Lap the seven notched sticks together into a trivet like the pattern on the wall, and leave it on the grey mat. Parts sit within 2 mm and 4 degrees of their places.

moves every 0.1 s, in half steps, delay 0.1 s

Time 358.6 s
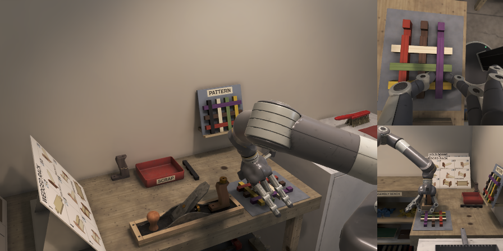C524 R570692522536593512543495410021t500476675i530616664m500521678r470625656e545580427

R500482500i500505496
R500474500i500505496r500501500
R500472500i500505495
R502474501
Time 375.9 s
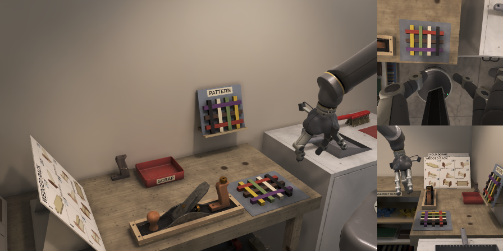C524 R606645516495597522591495542060t500458676i530625657m500541678r470624657e645517431

done
